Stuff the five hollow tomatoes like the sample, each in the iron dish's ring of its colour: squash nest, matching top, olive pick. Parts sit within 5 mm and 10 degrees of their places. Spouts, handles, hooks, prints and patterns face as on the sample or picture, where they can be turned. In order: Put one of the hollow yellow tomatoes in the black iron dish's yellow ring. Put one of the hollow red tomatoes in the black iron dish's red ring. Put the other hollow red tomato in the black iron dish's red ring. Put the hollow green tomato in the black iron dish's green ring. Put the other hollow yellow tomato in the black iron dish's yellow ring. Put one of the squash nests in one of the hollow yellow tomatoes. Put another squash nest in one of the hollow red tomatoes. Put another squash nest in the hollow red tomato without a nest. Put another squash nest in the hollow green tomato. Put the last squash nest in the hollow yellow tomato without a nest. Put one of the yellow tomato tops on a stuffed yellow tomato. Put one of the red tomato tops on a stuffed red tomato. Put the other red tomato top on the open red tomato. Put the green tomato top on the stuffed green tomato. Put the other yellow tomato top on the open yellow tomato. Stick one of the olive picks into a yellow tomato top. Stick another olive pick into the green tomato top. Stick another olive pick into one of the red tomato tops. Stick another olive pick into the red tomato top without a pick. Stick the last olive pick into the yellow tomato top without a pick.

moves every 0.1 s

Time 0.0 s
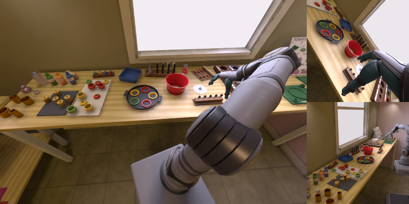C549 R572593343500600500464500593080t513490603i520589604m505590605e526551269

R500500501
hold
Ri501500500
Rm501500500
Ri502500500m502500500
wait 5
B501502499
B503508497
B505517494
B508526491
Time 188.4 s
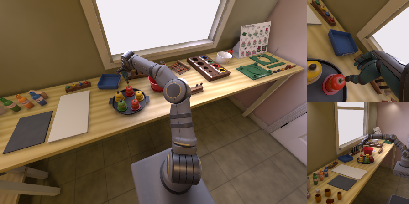C549 R451617411500600500452500588027t513519605i520559605m505559605e520572332

R500521500
R500523500
R501523500
R501522500
R501520501
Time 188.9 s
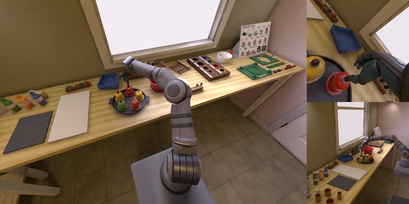C549 R451625411500600500452500588027t513519605i520559605m505559605e521574333

R500514500
R500509500
hold
hold
hold
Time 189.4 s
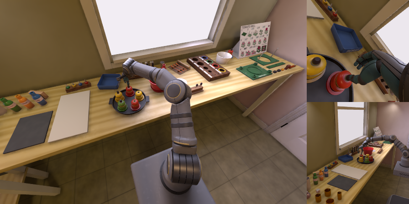C549 R451627411500600500452500588026t512521604i520559605m505559605e521574334

hold
Rt501497501
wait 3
Rt502496501
R500505501
R500500501
R500496501t502496501
R500492501
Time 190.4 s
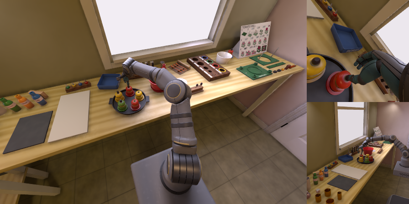C549 R451626411500600500452500588028t514518605i520559605m505559605e521574333

R504486501t501497501
R515479501500503500500t500499500
R531477501500505500500t499502500
R549481502500509500500
R564487502500511500500
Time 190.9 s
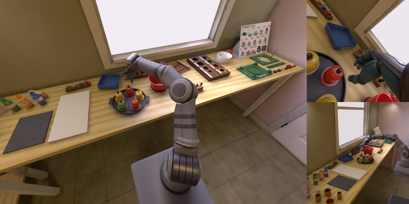C549 R461619411500600500457500590028t513518605i520559605m505559605e526571331

R573493502500513500500
R577496503500514500500
R578499502500514500500
R578500502499514500500
R579500502499514500500
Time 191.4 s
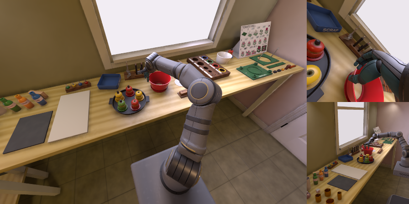C549 R490618412500600501474499597028t513519605i520559605m505559605e540564322

R579500503499514500500
R579500503500514500500
R579500503500514500500
R579500503500514500500
R579500502500514500500
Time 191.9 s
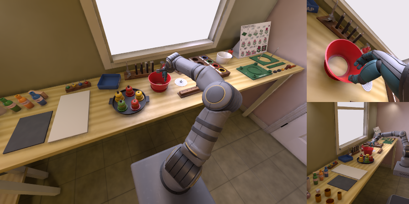C549 R520618414499600501492499600028t513519605i520559605m505559605e550562315

R579500502500514499500
R578500502500514499500
R578501503500514499500
R578502503500514500500
R578504503500514500500
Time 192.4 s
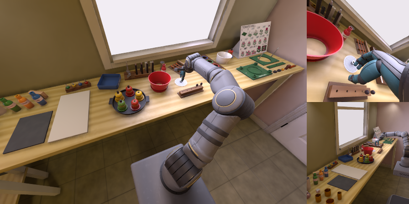C549 R550619415500600501511499599028t513519605i520559605m505559605e557563311

R577507502500514500500
R573510502500513500500
R563513502500512500500
R548517502500509500500
R531516501
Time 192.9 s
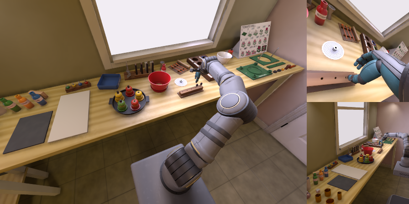C549 R575623416499600501526500597028t513519605i520559605m505559605e564569311

R517512501500503499500
hold
hold
hold
hold
R499506499
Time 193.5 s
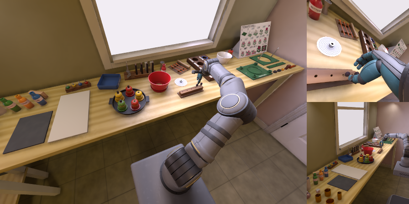C549 R578625416500600501528499596028t513519605i520559605m505559605e565571312

R498513498
R499519498
R499521499
R500518500
R499514500t499505500i500499501m500497500
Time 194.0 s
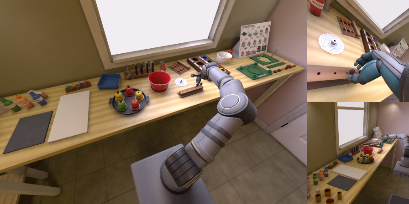C549 R577631415500600501528500596028t513519605i520559605m505559605e565572312

R500509500t499510500i500493501m500491500
Rt500507499i500489500m500489500
R499503500t500507500i500493500m500494500
R499501500t500502499i500497499m500499499
Rt500506498i499498499m500499499
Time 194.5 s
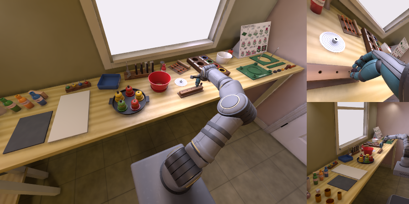C549 R577634415500600501528499596010t513527605i520551606m505550605e566573312

Rt501509497i499496498m500497498
R500496500t501511497i499495498m500495498
R500492500t501509497
R500486500
R500483500
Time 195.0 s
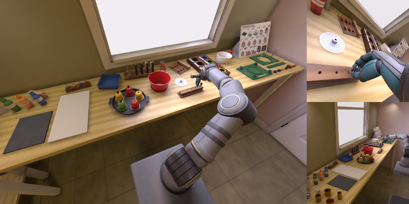C549 R577632415500600501528499596008t513530604i520551605m505549605e566572312

R500480500
R498477500
R490470497500498500500
R480464493500496500500
R462463486500492500500
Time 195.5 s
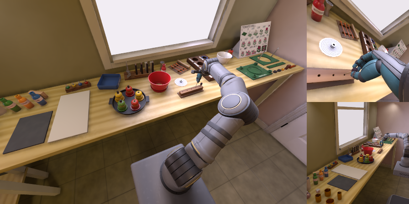C549 R575623414500600501526499596008t513530604i520551605m505549605e564569310

R446468480499489500500
R435476475499487500500
R428483473499485500500
R426489472500485500500
R424494472500484500500
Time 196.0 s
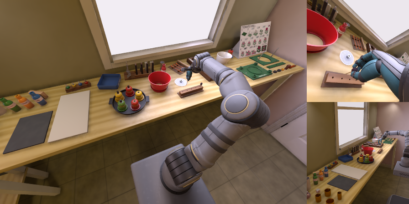C549 R552613406500600501510499599008t513530604i520551605m505549605e559559301

R424497472500484500500
R424499472499484500500
R424500472499485501500
R424500471499485501500
R425500471499485501500
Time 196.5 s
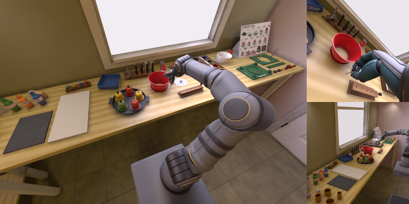C549 R523612395500600501490499599008t513530604i520551605m505549605e551552295

R425500471499484500500
R425500472500484500500
R424500472500484500500
R424501472500484500500
R425501472499484500500
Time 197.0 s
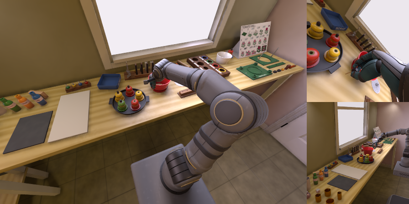C549 R494612384500600501469499595007t513530604i520551605m505549605e544549293

R428503473499485501500e480496508
R434505475500486501500e480497509
R447508480500489501500e483498509
R462510485500492500500
R478508492
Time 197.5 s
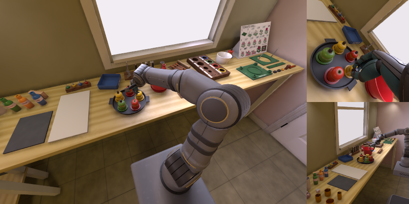C549 R471614374500600500453500589007t513530604i520551605m505549605e536548296

R489505496
hold
R499501500
hold
hold
R501504503498500500500
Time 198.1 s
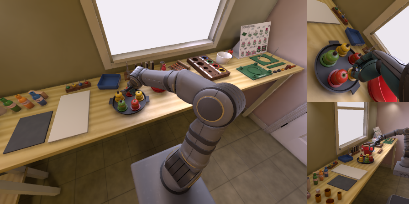C549 R468616373500600500452500588007t513530604i520551605m505549605e535547297

R501507504497500500500
R501509504
R501509503498500500500
R501508501
R501508501
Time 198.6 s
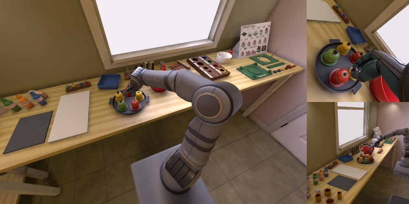C549 R468619374500600497452502588007t513530604i520551605m505549605e535548300

hold
Rt500506498i499496499
Rt500502500i500499500m500499500
Rt500499500i500501500m500501500
Rt500499500i500501500m500502500
